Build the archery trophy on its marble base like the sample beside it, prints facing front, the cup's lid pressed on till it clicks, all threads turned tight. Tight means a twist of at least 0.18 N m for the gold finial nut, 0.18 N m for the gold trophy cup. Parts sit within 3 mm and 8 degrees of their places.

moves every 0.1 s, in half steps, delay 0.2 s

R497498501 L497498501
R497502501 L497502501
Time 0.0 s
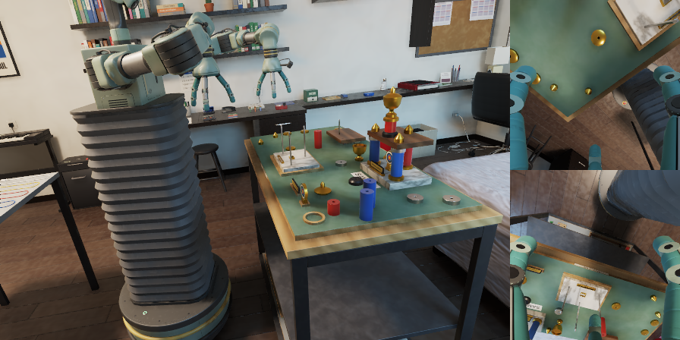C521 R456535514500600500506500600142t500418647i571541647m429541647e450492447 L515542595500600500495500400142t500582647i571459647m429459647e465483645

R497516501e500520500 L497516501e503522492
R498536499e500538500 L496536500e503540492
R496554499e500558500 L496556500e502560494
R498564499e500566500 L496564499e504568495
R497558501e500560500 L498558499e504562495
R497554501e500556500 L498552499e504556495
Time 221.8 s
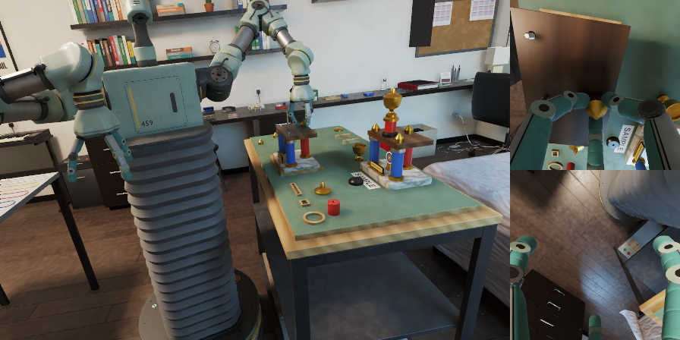C521 R403554418500600500594500533142t500418647i571541647m429541647e338510397 L539567537500600500581500558019t500518647i514492646m483491646e505465582

L499500502500612500500
L499500502500614500500
L499498502500614500500
L499498502501614498500
L499498502501612498500t499482491i484512490m522513486
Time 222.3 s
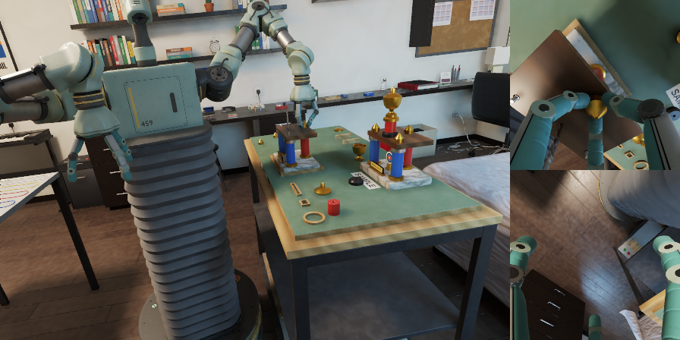C521 R403554418500600500594500533142t500418647i571541647m429541647e338510397 L539567537500600500598500481019t500518647i514492646m483491646e505466582

L498500499501612498500t499482491
L498498499500612500500t499482491
L498498499500614500500t499482491
L498498499500614500500t499482491m521513487
L498498499500614500500t499482491
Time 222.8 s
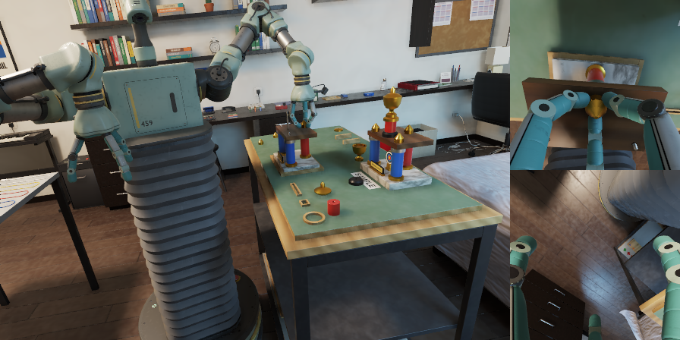C521 R403554418500600500594500533142t500418647i571541647m429541647e338510397 L539567537500600500554500416019t500518647i515493646m484490646e505466583

L498500499500612500500t499482491
L498498499500612500500t499482491m521514487
L498498499500612500500t499482491i483511490
L496498499501614498500t499482491
L496500499501614498500t499482491
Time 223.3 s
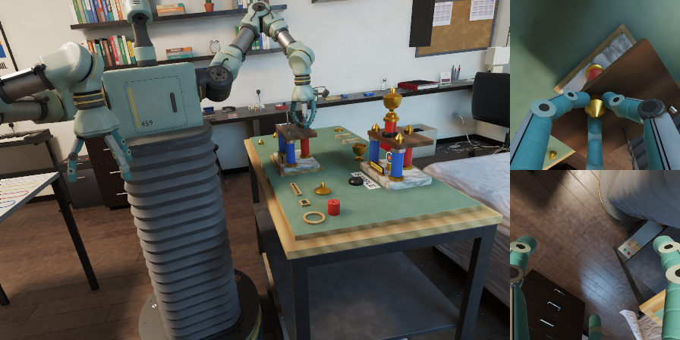C521 R403554418500600500594500533142t500418647i571541647m429541647e338510397 L539567537500600500476499403019t500518647i515493646m484490646e506466583

L496500499501614498500t499482491
L496498499500612500500t499482491
L496498499502612501500t499482491m521514487
L496498500502612501500t499482491
L496500500500612500500t499482491
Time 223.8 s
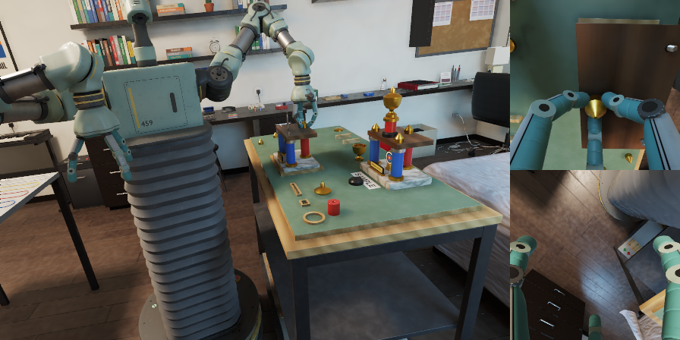C521 R403553418500600500594500533142t500418647i571541647m429541647e338510397 L539567536500600500413500451019t500518646i514492646m484490646e506466583

L494500500500612500500t499482491
L494498500500612500500t499482491
L494498500500602500500t499482491
L496498500500570500500t499482491
L496498500500536500500t499482491
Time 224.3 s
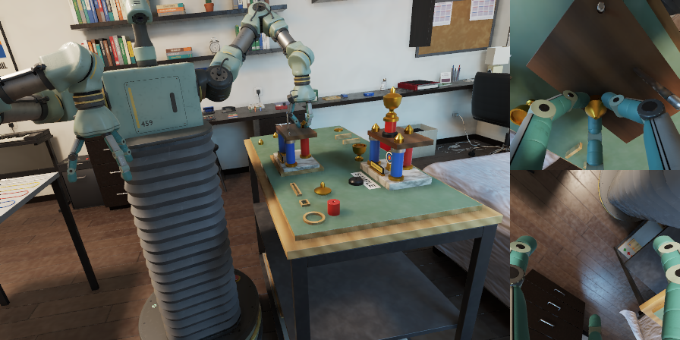C521 R403554418500600500594500533142t500418647i571541647m429541647e338510397 L539567536500600500402500522019t500518646i514492646m483490646e506466583

Lt499482491
Lt499482491
Lt499482491
L497498501500500500500t499484492i485510491m519513488
Lt499493497i493505497m509506496
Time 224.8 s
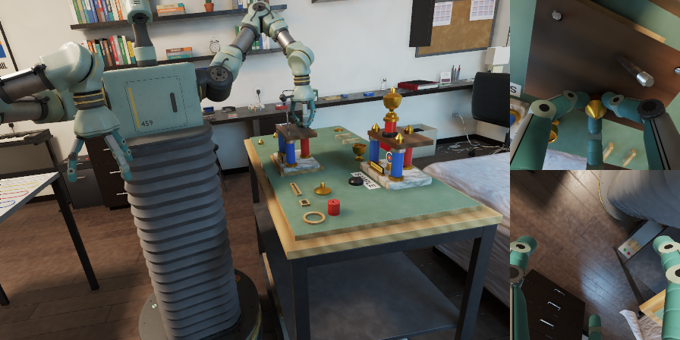C521 R403554418500600500594500533142t500418647i571541647m429541647e338510397 L539567536500600500414500551020t500518647i514492646m483490646e506466583

Lt500501500i501500500m500500501
Lt500502500i502499500m499499500
Lt500503500i503499500m498499500
L497498501t500503500i503498500m497498499
Lt500503500
hold
Li502498500m500500501
L497482503i502499500m501500500
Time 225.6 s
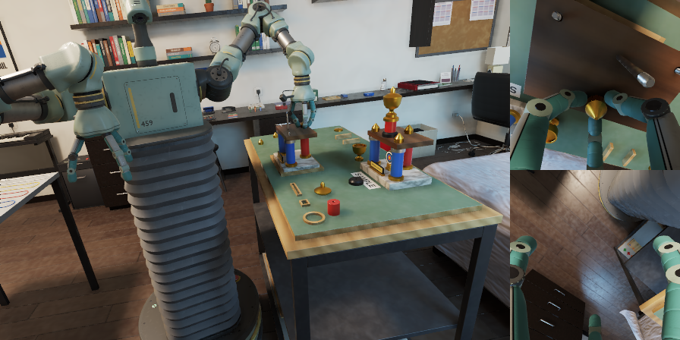C521 R403554418500600500594500533142t500418647i571541647m429541647e338510397 L539567536500600500414500551029t500523647i518490646m479488646e506466583

L498464506498498499500i502499500m501500500e477494511
L498460506498468499500e475504521
L496470505500426500500e485510518
L495488502500390500500
L497496501500374500500
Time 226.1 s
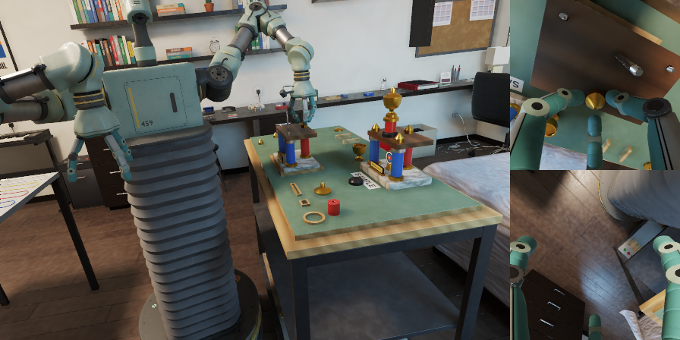C521 R403554418500600500594500533142t500418647i571541647m429541647e338510397 L539562537500600500407500538031t500523647i520489646m480488647e502466585

L498498499500370500500
L498496499500368500500
L497496501500368500500
L497498501500366500500
L497498501498366499500
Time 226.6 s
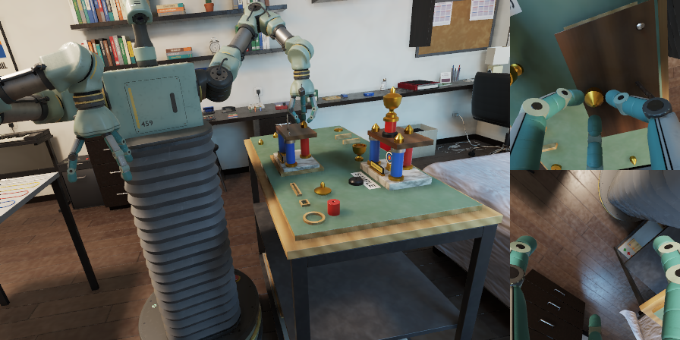C521 R403554417500600500594500533142t500418647i571541647m429541647e338510397 L539562537500600500414500448031t500523647i520488646m480488647e502466584

L499498502498366499500
L499496502500368500500e502496494
L499496502500368500500
L497498501500368500500
L497498501500368500500
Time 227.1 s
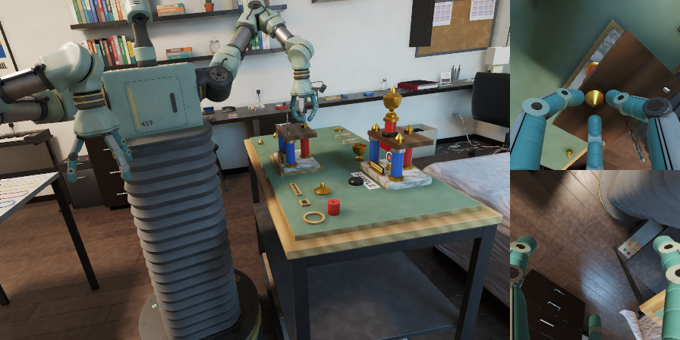C521 R403554418500600500594500533142t500418647i571541647m429541647e338510397 L539562537500600500493500400031t500523647i520488646m480488647e502464583

L497498501500368500500
L497496501500366500500
L499496504500366500500
L497496503500366500500
L499498504500368500500e502488488
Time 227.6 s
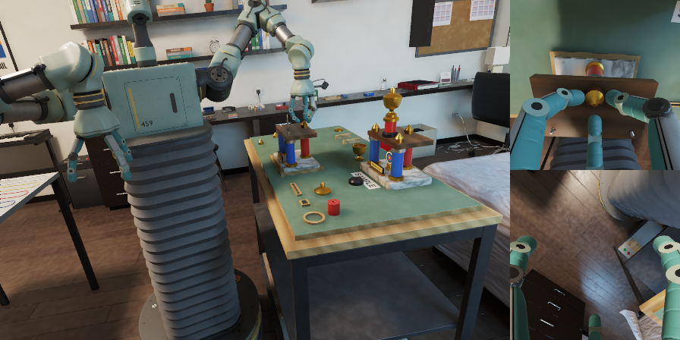C521 R403554418500600500594500533142t500418647i571541647m429541647e338510397 L539562537500600500571500430031t500523647i520488646m480488647e502462581

L497498501500368500500
L497498501500368500500
L497498501500366500500
L497498503500368500500e501488485
L497498503500368500500e500494494
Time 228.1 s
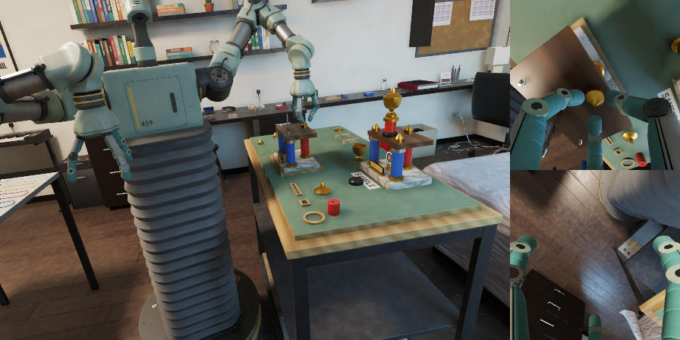C521 R403553418500600500594500533142t500418647i571541647m429541647e338510397 L539562537500600500596500527031t500523647i520488646m480488647e502459577

L497496503501368498500e500500500
L497496503501366498500
L497496501500366500500e502500501
L497498501498366499500e502502501
L497498501498368499500e502506505
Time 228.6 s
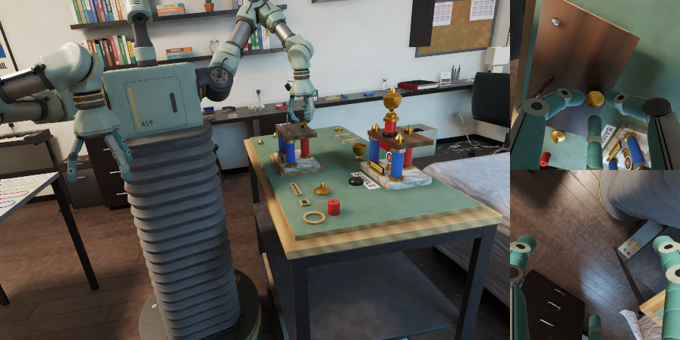C521 R403553418500600500594500533142t500418647i571541647m429541647e338510397 L539562537500600500533500594031t500523647i520488646m480488647e502457576

L497498501500370500500e502502501
L496510500500398500500
L496528500500438500500
L496536500
L497530501
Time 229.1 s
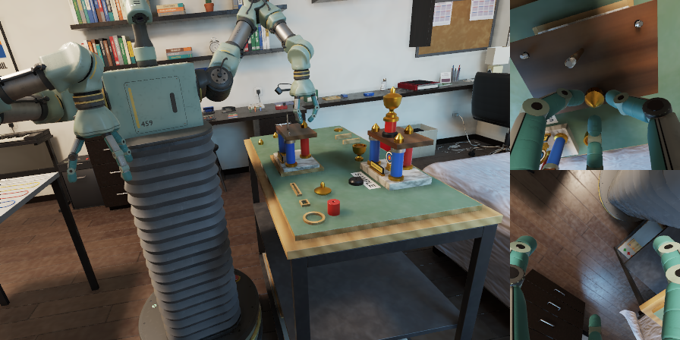C521 R403554418500600500594500533142t500418647i571541647m429541647e338510397 L539564537500600500454500589031t500523647i520488646m480488647e503458576

L499516502
hold
Lt500501500
Lm499500500
hold
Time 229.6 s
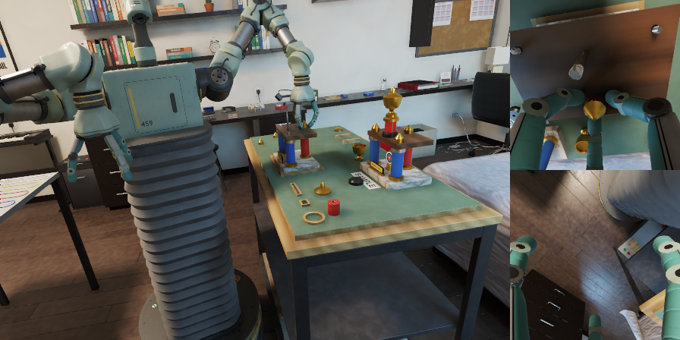C521 R403554418500600500594500533142t500418647i571541647m429541647e338510397 L539568537500600500451500587031t500523647i520488646m480488646e506460576

hold
L499496502i501499501
L499492502
hold
hold
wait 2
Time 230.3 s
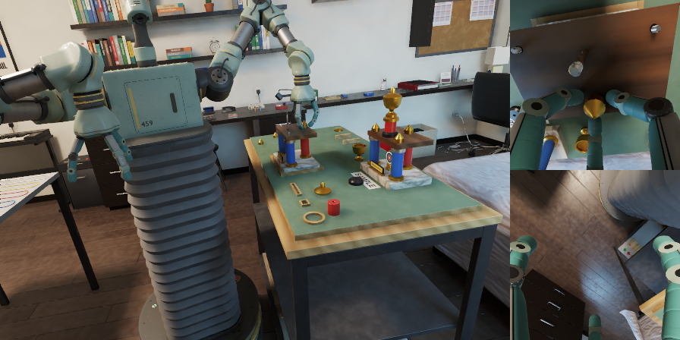C521 R403554418500600500594500533142t500418647i571541647m429541647e338510397 L539567537500600500451500587032t500524647i521488647m479488646e506460576

Lt500495500i495503499m504502500
hold
Lt500495500
Lt500495500i496503500m504502500
Lt500499500i501500500m504502500
Lt500497498i496502498m504502498
Lt500490495i488507493m512507493
Lt500487494i484509491m515509491
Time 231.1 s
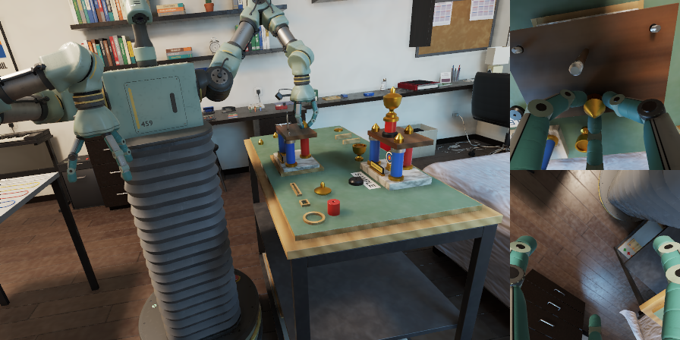C521 R403554418500600500594500533142t500418647i571541647m429541647e338510397 L539567537500600500451500587023t500519647i518490647m483490647e506459576

Lt500488495m514508492
hold
L497496501500524500500
L499496502500568500500
L499496502500610500500
L499496502500634500500e499516519
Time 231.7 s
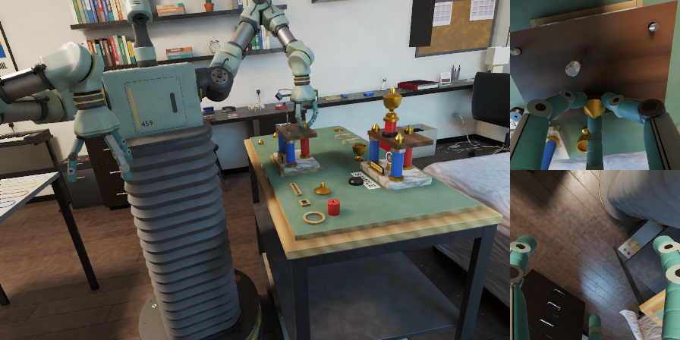C521 R403554418500600500594500533142t500418647i571541647m429541647e338510397 L539567537500600500462500593020t500517646i516490646m484491646e506460576

L499496502500640500500
L499496502500642500500
L499496502500642500500i485510492m515508492
L499496502500642500500i486510493m514508493
L497496501500642500500t500488494i484511491m516509491
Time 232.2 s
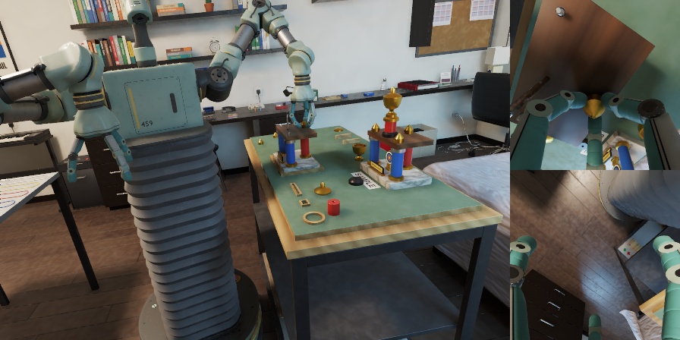C521 R403554418500600500594500533142t500418647i571541647m429541647e338510397 L539567537500600500556500583020t500517646i516490646m484491646e506463579

L497496501500642500500t500490495i486510492m514508492
L497496501500642500500t500488494i484511491m516509491
L497496501500642500500t500490495i486510492m515507492
L497496501498642499500t500489495m516508492
L497496501498642499500t500490495m515507492
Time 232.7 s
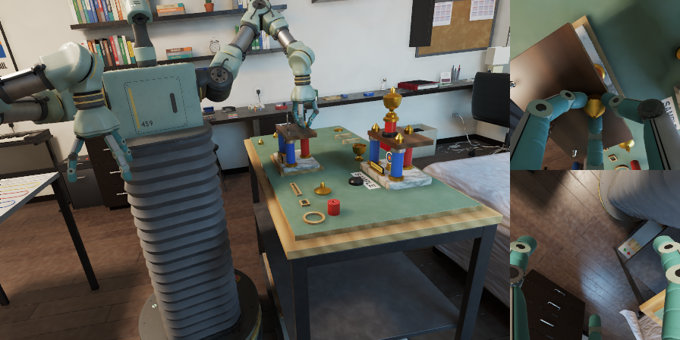C521 R403554418500600500594500533142t500418647i571541647m429541647e338510397 L539567537500600500600500495020t500517646i516490646m484491646e506464581

L497496501500642500500t500489495m516507492
L497496501501642498500m515507492
L497496501501644498500i486510492m516507492
L497496501500644500500i487510492m515507492
L497494501500642500500
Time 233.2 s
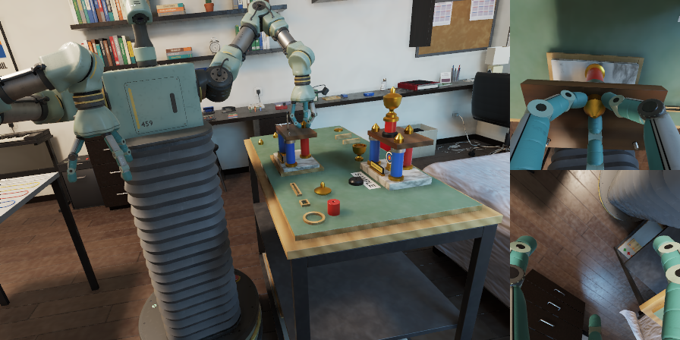C521 R403554418500600500594500533142t500418647i571541647m429541647e338510397 L539567537500600500548500412020t500517646i516490646m484491646e506465582

L497494501500642500500t500488494i485511491m517508491
L497496503500642500500t500486493i482512489m519509489
L497496503500642500500t500484492i480513488m521510488e501508509
L497494503500642500500
L497494503500642500500
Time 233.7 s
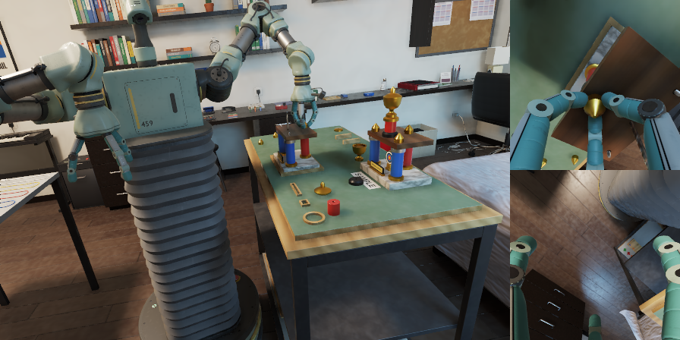C521 R403553418500600500594500533142t500418647i571541647m429541647e338510397 L539567537500600500449500414020t500517646i516491646m484491646e506466582

L497494503500642500500
L497494503501642498500
L497494501501642498500
L497494501500642500500
L497494501500618500500
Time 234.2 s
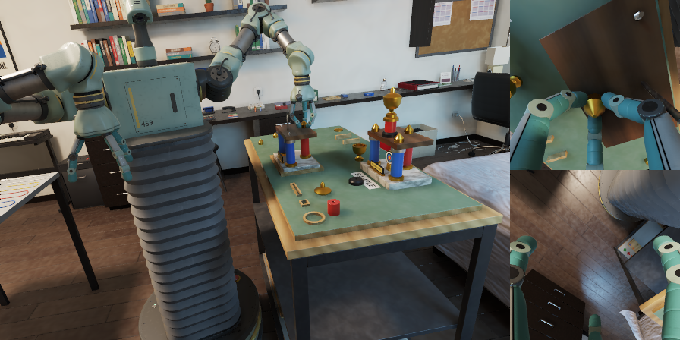C521 R403554418500600500594500533142t500418647i571541647m429541647e338510397 L539567537500600500400500498020t500517646i516491646m485491646e505467584

L497494501500574500500
L497494501500534500500t500489495i486509492m514506493
hold
hold
hold
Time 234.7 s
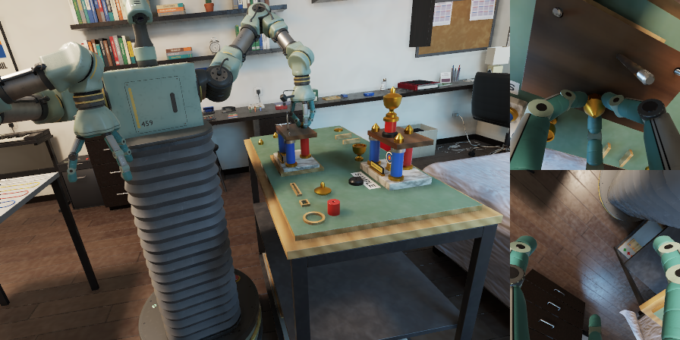C521 R403554418500600500594500533142t500418647i571541647m429541647e338510397 L539567537500600500413500550020t500518646i516491646m484491646e505467583

hold
hold
L497494503
L497492503
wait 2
Lt500491496i488508494m511506494
Lt500497499i496503498m504502498
Lt500501500i501500500m499500500
Lt500502500i502499500m498499500
Lt500503500i502499500m497498500
Lt500503500i502499500
hold
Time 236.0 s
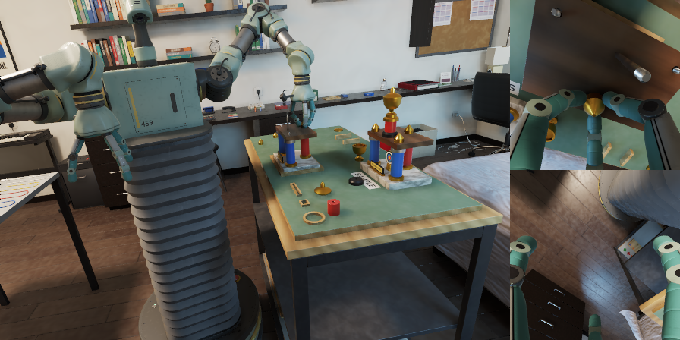C521 R403553418500600500594500533142t500418647i571541647m429541647e338510397 L539567537500600500413500550025t500520647i519490647m483490646e505467584

Lt500502500
L497496501m499500500
L497480501t500501500m499500500e492498504
L497464501500492500500t500501500e484504515
L497464501500456500500m499500500e484510520
L496478500500416500500i500499500e493510514
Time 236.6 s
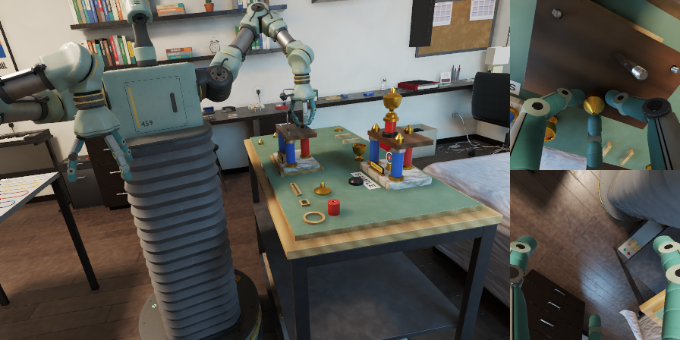C521 R403554418500600500594500533142t500418647i571541647m429541647e338510397 L539565537500600500413500549030t500523647i520489647m480488646e504467584

L496492500500384500500e500506504
L498498499500372500500
L498498499500368500500
L498498499500368500500
L497496501501368498500
